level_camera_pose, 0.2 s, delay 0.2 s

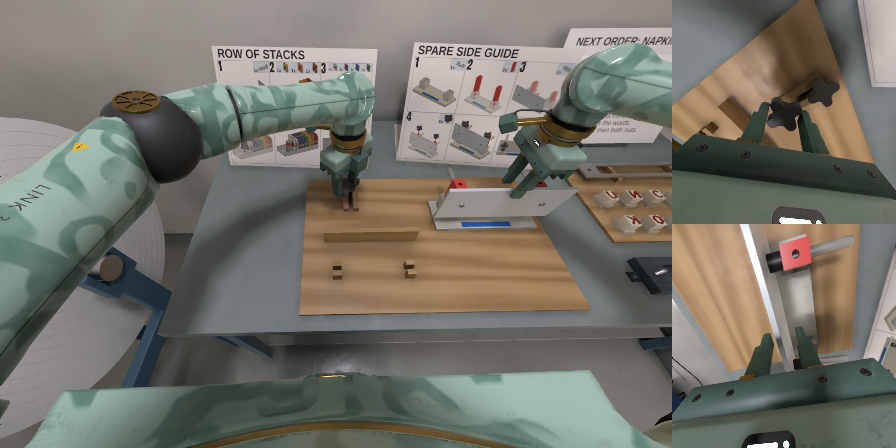R 368 378 357, -1 100 1, -2 -1 100, 32. L 21 432 407, -1 100 0, 70 1 72, 41. Base. Camera 1386, 0 82 57, 100 0 0
R592595339499600501498499600032 L505608352499600500570501572041 B500500500

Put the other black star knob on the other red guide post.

R576587345499600500483499599032 L479596348499600500569501572033
